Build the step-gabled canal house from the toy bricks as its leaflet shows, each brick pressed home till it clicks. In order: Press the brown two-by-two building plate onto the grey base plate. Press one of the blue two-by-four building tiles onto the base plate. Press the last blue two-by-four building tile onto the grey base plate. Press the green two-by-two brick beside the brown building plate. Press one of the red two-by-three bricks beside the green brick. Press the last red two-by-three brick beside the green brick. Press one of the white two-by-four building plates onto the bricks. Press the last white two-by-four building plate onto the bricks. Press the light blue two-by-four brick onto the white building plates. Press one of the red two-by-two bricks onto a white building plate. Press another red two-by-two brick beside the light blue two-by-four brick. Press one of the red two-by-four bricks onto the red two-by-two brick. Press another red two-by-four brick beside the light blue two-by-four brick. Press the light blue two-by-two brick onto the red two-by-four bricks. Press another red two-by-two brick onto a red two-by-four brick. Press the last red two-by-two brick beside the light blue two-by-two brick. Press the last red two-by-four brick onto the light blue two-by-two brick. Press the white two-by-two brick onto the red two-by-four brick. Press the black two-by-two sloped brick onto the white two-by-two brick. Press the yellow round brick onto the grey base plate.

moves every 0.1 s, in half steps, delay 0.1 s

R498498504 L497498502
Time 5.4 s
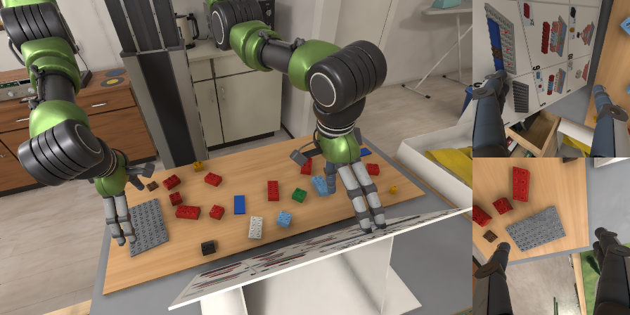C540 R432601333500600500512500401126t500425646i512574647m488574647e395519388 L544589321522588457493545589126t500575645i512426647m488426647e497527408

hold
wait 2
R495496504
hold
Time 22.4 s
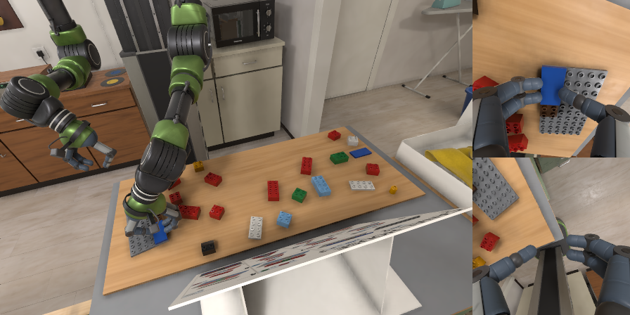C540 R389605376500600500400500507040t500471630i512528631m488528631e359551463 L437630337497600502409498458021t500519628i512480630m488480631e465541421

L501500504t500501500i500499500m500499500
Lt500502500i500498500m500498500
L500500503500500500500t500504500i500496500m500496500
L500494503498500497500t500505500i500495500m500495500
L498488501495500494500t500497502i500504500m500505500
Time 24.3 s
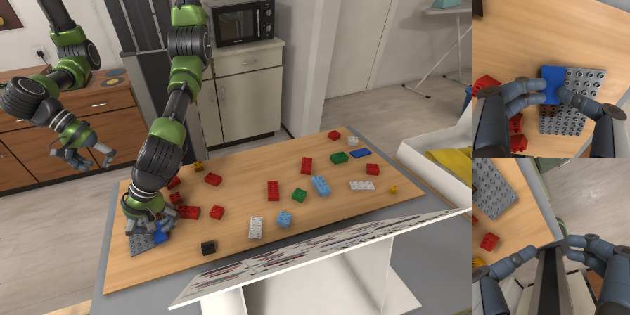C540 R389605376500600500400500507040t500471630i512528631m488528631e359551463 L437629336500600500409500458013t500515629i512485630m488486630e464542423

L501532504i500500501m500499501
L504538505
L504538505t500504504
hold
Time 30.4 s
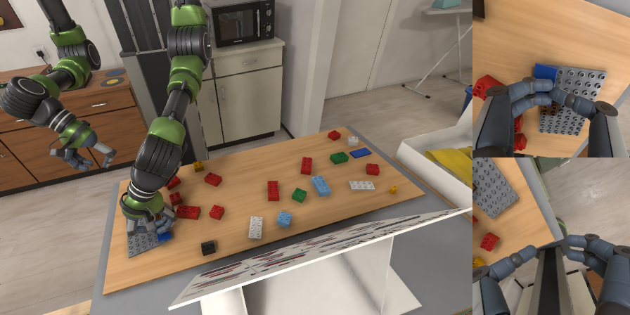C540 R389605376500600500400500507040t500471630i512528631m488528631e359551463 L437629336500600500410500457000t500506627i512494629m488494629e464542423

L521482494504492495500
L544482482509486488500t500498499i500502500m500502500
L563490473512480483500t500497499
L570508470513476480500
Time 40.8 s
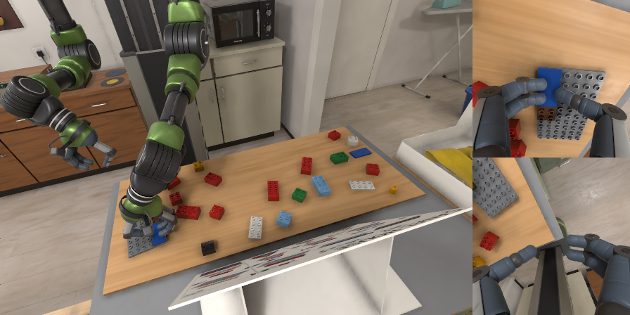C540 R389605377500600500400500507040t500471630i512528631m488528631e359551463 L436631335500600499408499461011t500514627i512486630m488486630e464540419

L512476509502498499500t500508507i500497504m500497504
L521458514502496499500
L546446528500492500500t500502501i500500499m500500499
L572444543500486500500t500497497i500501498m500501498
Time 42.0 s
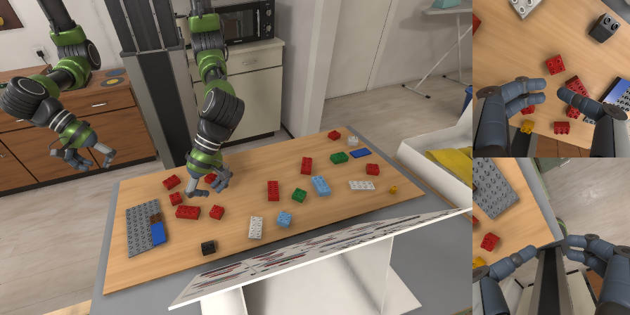C540 R389605376500600500400500507040t500471630i512528631m488528631e359551463 L478616358500600500425500434014t500516629i512485630m488485630e473551454

L616494566500466500500
L618496564500466500500
L618496564500464497500
L618498564500462497500
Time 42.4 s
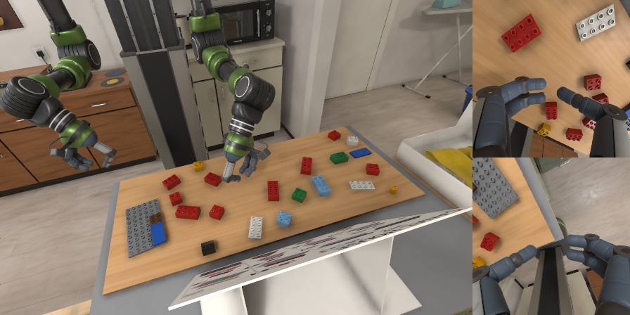C540 R389605376500600500400500507040t500471630i512528631m488528631e359551463 L498615369499600499441499420014t500516629i512485630m488485630e472551461

L618498564500462497500
L616500566502462499500
L618500564502462499500
L618502564502462499500
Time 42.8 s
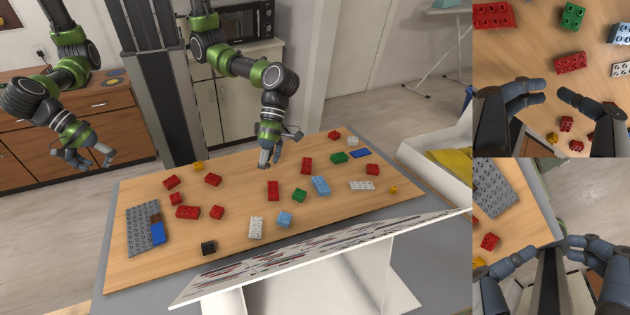C540 R389605376500600500400500507040t500471630i512528631m488528631e359551463 L519615380499600500461499408014t500516629i512485630m488485630e472551463

L618502564500462497500
L618502564500462497500
L618504564500464497500
L618504564502464499500
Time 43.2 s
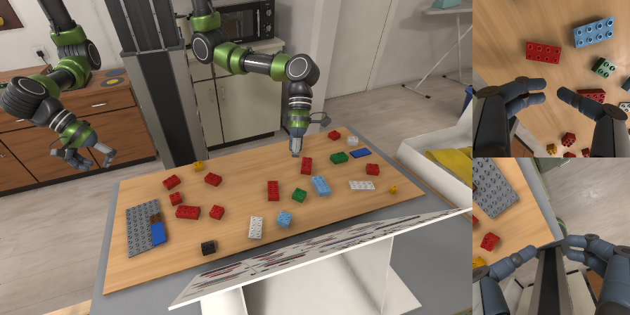C540 R389605376500600500400500507040t500471630i512528631m488528631e359551463 L540615391499600499483499401014t500516629i512485630m488485630e475551461

L618506564502466499500
L618506564502468499500
L617506563500470497500
L617506563500470497500
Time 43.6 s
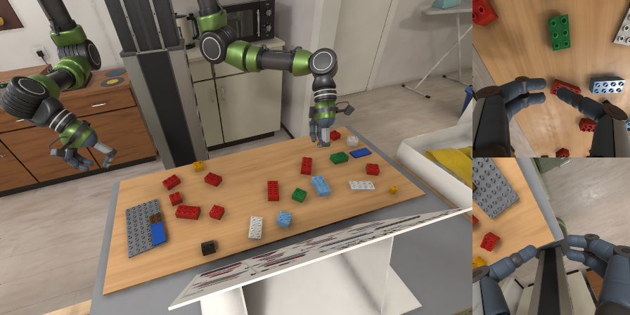C540 R389605376500600500400500507040t500471630i512528631m488528631e359551463 L561617402499600500503500400014t500516629i512485630m488485630e484550458

L615508564502470499500
L615510564502472499500
L607512560500476500500
L595512554499480498500
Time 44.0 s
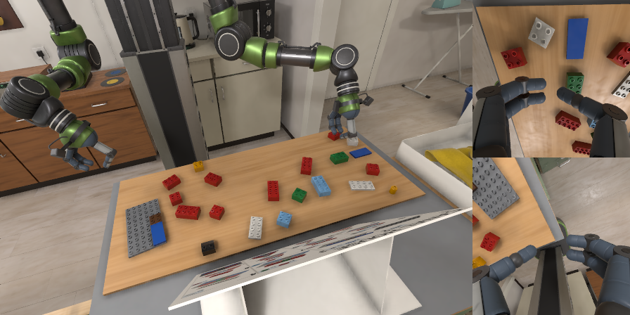C540 R389605376500600500400500507040t500471630i512528631m488528631e359551463 L581619413499600500520500402014t500516629i512485630m488485630e497547456

L574512542500484497500
L553512531500488497500
L529508519
hold
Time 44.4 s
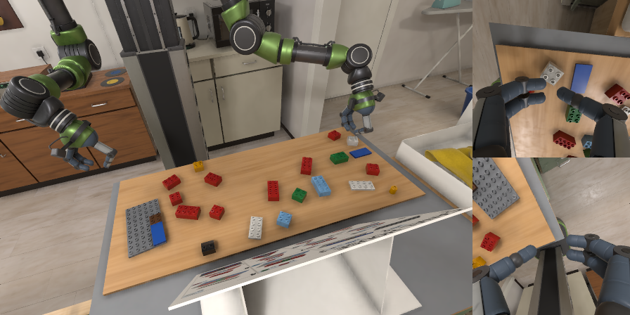C540 R390605376500600500400500507040t500471630i512528631m488528631e359551463 L592621419500600500527500404014t500516629i512485630m488485630e505545456

hold
hold
L500508500
L503518498t500498499i500502500m500502500
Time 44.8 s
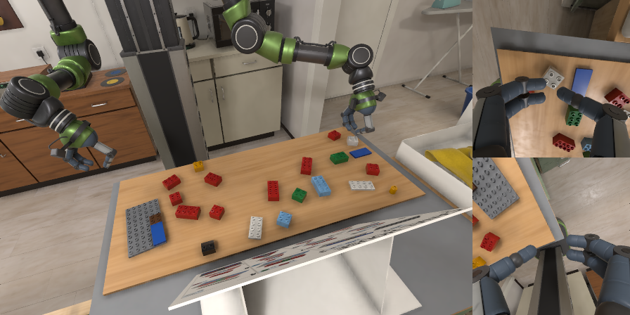C540 R389605376500600500400500507040t500471630i512528631m488528631e359551463 L593622420500600500528500404014t500516629i512485630m488485630e506544456

L503524498t500500501i500500501m500500501
L500526500t500498499i500501499m500501499
L498522501500500500500t500500501i500501500m500500501
L496518501m500501500
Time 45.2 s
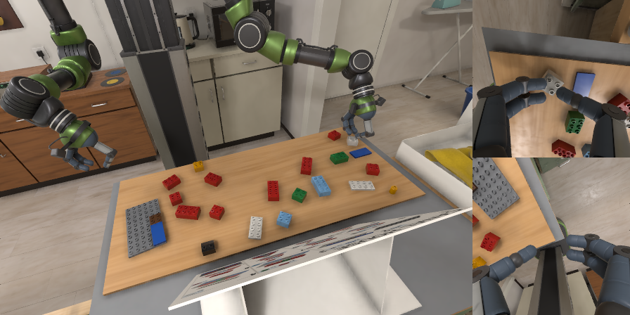C540 R390605376500600500400500507040t500471630i512528631m488528631e359551463 L593627419500600500528500404012t500515629i512486630m488486630e509543455

L498510501m500500501
L498506504
L500506513
L500506523
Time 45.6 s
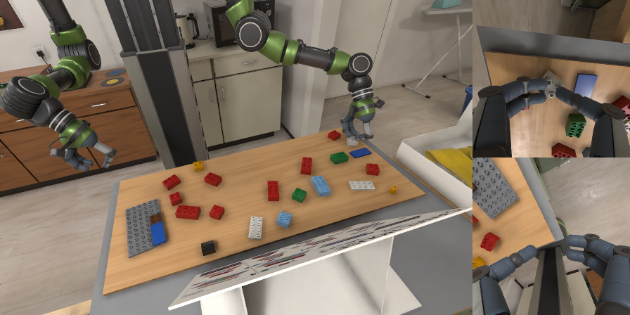C540 R389605376500600500400500507040t500471630i512528631m488528631e359551463 L593628419500600500528499404011t500515629i512486630m488486631e509542455

L501506532m500500499
L501506539
L503504538
L502500536
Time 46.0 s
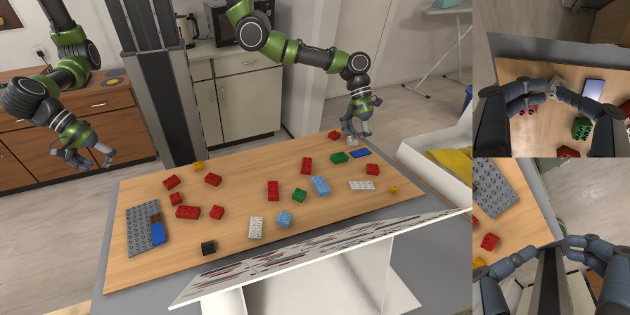C540 R389605376500600500400500507040t500471630i512528631m488528631e359551463 L594628424500600499528499404013t500516630i512486630m488486630e510543457

L499498526
L498496517
L498490511t500496499
L500478503t500502499i500495500m500495500
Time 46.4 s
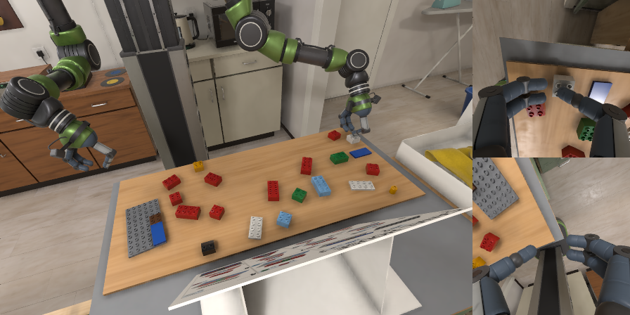C540 R389605376500600500400500506040t500471630i512528631m488528631e359551463 L594627427500600500528499404013t500516630i512486630m488486630e509543458

L500472487t500512499i500486500m500486500
L496474468t500513500
L499480441i500490500
L499488421
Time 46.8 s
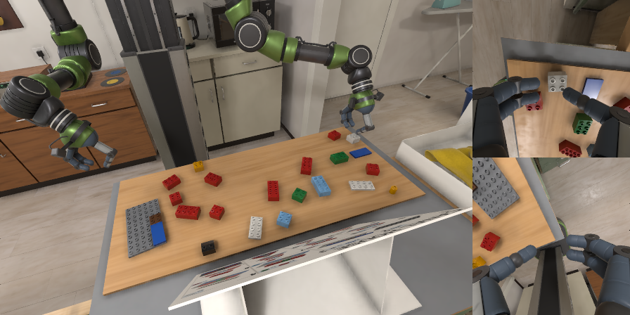C540 R390605376500600500400500506040t500471630i512528631m488528631e359551463 L594624424500600500528500404034t500526630i512475631m488475630e508543458

L502496412
L501502414500498500500
L499506431
L499506451
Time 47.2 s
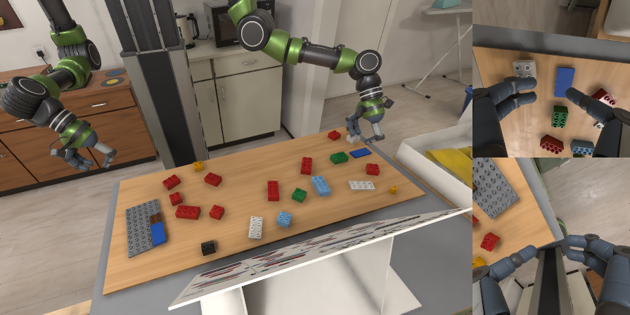C540 R390605376500600500400500507040t500471630i512528631m488528631e359551463 L595624408500600500528500404039t500529630i512472631m488472630e512541451

L498504474
hold
hold
hold
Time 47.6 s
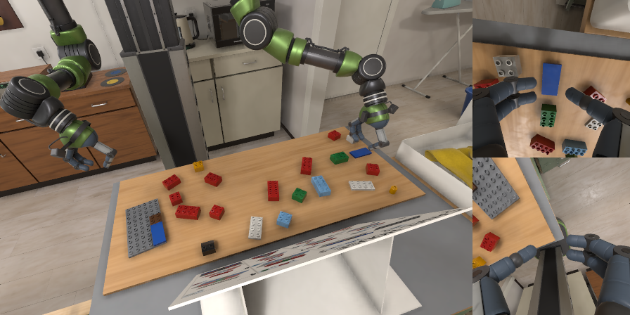C540 R389605376500600500400500507040t500471630i512528631m488528631e359551463 L595624404500600500529500404039t500529630i512472631m488472630e513540449

L489508498
L479520496
L475532496
L479538496
L486536498
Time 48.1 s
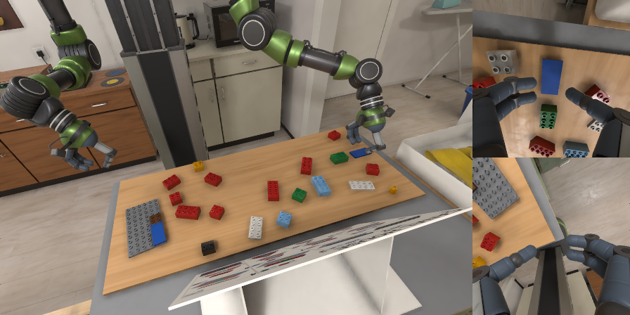C540 R389605376500600500400500507040t500471630i512528631m488528631e359551463 L592628403500600500529500404039t500529630i512472631m488472630e512540449

L493528500
L497516502
hold
hold
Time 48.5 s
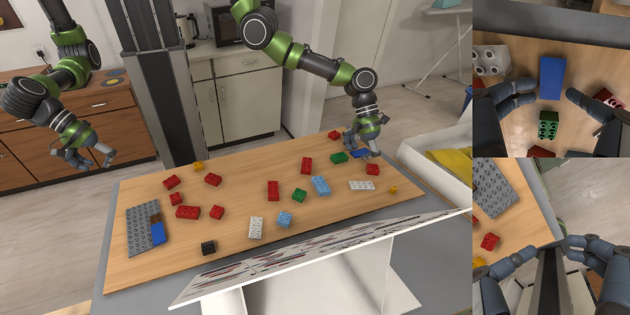C540 R390605376500600500400500507040t500471630i512528631m488528631e359551463 L591633403500600500529500404039t500529630i512472631m488472630e514539448

Lt500496500i500504500m500504500
Lt500495500i500505500m500505500
Lt500495500i500505500
Lt500495500i500505500m500505500
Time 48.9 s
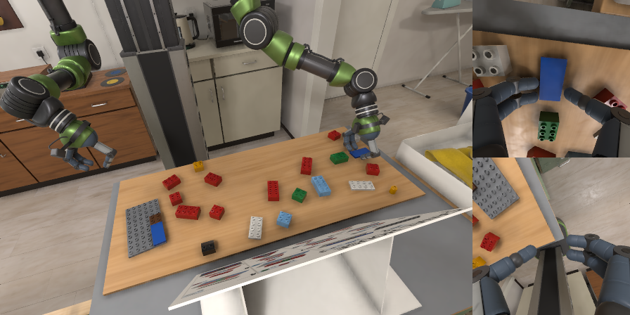C540 R389605376500600500400500507040t500471630i512528631m488528631e359551463 L591633403500600500529500404032t500525630i512476631m488476630e514539448

Lt500495500i500505500m500505500
Lt500495500i500505500
Lt500499500i500501500m500501500
Lt500498498i500501499m500501499
Lt500497498i500502499m500502499
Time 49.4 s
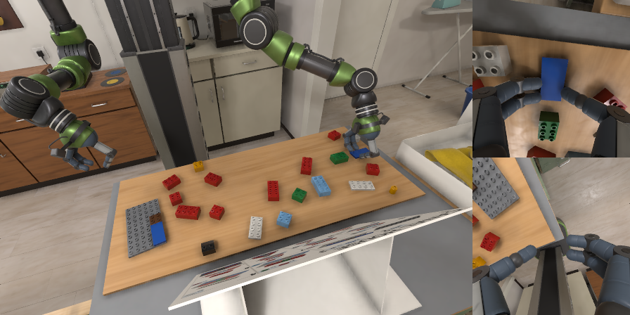C540 R389605376500600500400500507040t500471630i512528631m488528631e359551463 L591633403500600500529500404025t500522629i512479631m488479630e514539448

Lt500495498i500503499m500503499
Lt500496499
Li500503499
hold
L498498501
L498496501
L498494501
L498494501
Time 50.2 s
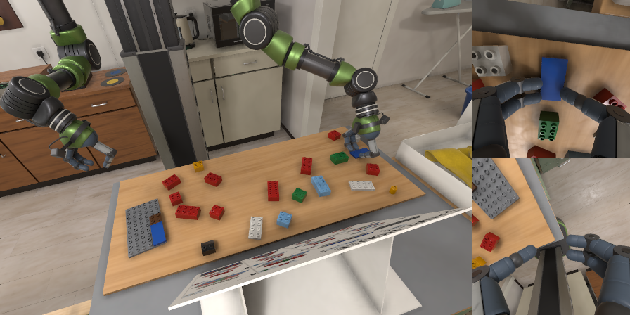C540 R389605376500600500400500507040t500471630i512528631m488528631e359551463 L591633403500600500529500404023t500520629i512480630m488480630e514539448

L498494501
Lt500497499i500503499m500503499
Li500504499m500503499
Lt500496498m500504499
Lt500495498
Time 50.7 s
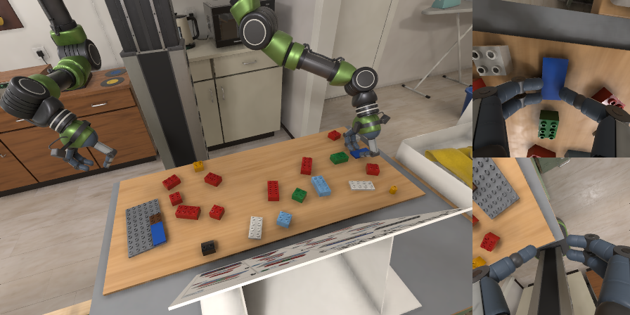C540 R390605376500600500400500507040t500471630i512528631m488528631e359551463 L591632403500600500529500404021t500519629i512481630m488481630e513539448

hold
L498494501
L496488501i500504498
L493474500
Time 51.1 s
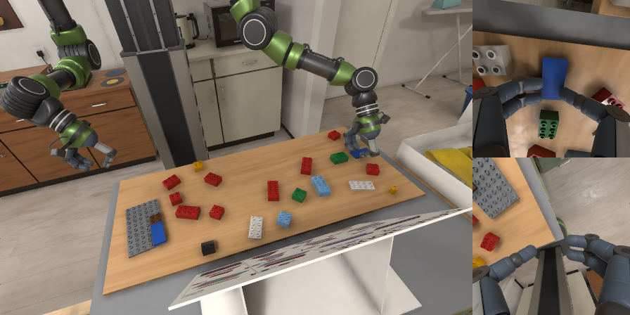C540 R389605376500600500400500507040t500471630i512528631m488528631e359551463 L591632403500600500529500404021t500519629i512481631m488481631e513540448

L486458498
L465442493500504500500
L438436487500510500500
L410440480500514500500
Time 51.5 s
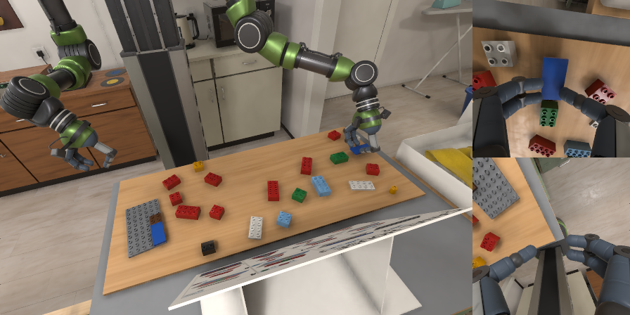C540 R390605376500600500400500507040t500471630i512528631m488528631e359551463 L589626402500600500528500404021t500519629i512481630m488481630e508542450

L389450475500518500500
L377462472501520502500
L373470470500522503500
L373478470500524503500
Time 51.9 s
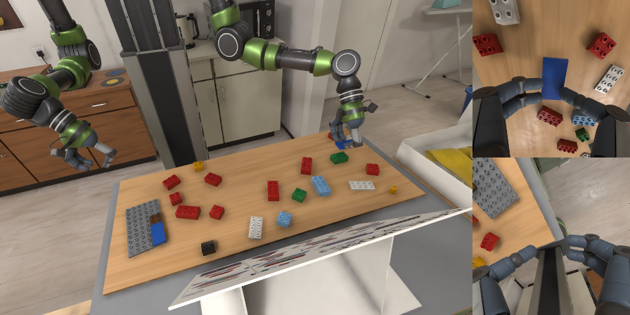C540 R389605376500600500400500507040t500471630i512528631m488528631e359551463 L572617398500600500518500402021t500519629i512481630m488481630e492548454

L371486471498526501500
L371490471498528501500
L370492469500530503500
L370494469500532503500
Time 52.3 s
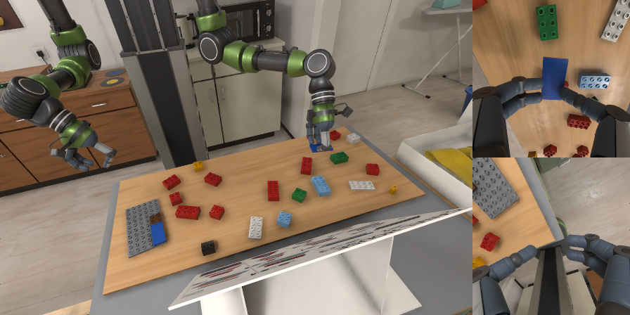C540 R389605376500600500400500507040t500471630i512528631m488528631e359551463 L547614392500600500501500400021t500519629i512481630m488481630e476551461

L370498469500534503500
L371500471498534501500
L371502471498536501500
L371504471497538502500
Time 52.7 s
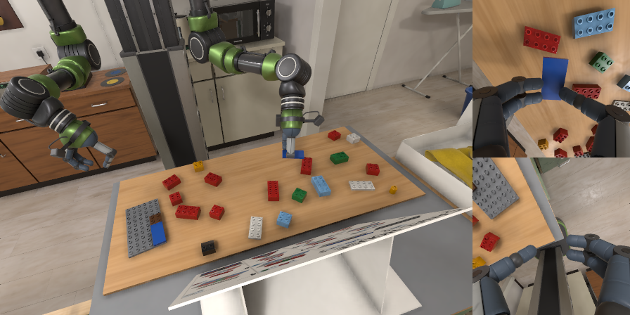C540 R389605376500600500400500507040t500471630i512528631m488528631e359551463 L527614386499600500483500401021t500519629i512481630m488481630e470551465

L370504469498538504500
L372506468498540504500
L372508468500540503500
L373508470498542501500
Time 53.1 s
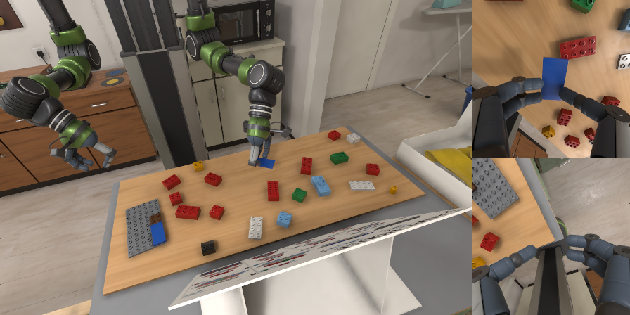C540 R389605376500600500400500507040t500471630i512528631m488528631e359551463 L501615380499600500458500409021t500519629i512481630m488481630e467551471

L371510471498542501500
L371510471498540504500
L372512468498540504500
L372512468498538504500
